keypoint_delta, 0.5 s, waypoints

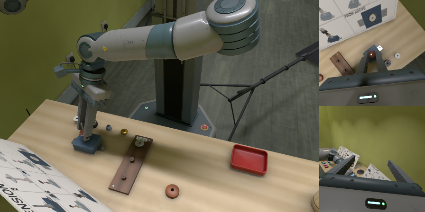R -358 75 707, 33 7 -94, -94 0 -33, 128. L -237 589 530, -26 94 -22, -65 0 76, 26. Camera 1463, -2 69 73, 100 2 0

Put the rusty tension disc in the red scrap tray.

R500500500500500501500499501 L509442509506500492493500507
